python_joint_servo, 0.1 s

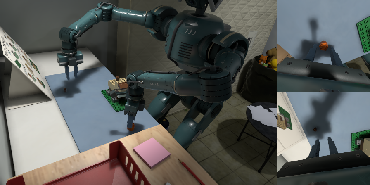R joints 95 39 -105 77 -84 80 -51, 547 -246 112, -1 -1 -100, -100 2 1, 27. L joints 95 33 -114 110 87 -68 32, 404 113 53, 0 0 -100, -71 -71 0, 43. Torso joints 341. Base. Camera 795 682 659, -49 -68 -55, -85 52 11
right.servo_j([1.655, 0.679, -1.826, 1.351, -1.458, 1.405, -0.894])
right.gripper.move(0.027)
left.servo_j([1.661, 0.569, -1.993, 1.916, 1.512, -1.190, 0.556])
left.gripper.move(0.043)
torso.move(0.341)
base.move(0.000, 0.000, 0.000)

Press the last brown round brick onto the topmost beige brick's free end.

right.servo_j([1.578, 0.629, -1.828, 1.168, -1.470, 1.352, -1.021])
